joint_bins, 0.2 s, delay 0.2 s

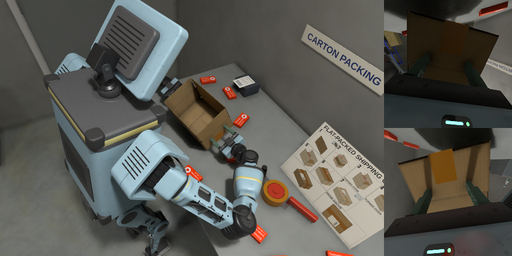R joints 45 52 -55 96 144 -47 60, 439 -135 126, 11 98 -15, -90 4 -43, 80. L joints 48 49 -54 86 145 -59 59, 454 158 126, 3 -99 -14, 91 -3 42, 80. Torso joints 504. Base. Camera -176 -626 1066, 43 49 -76, 76 -65 2

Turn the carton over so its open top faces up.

124 121 132 116 124 117 148 185 125 120 131 116 122 118 148 185 128 128 128 128
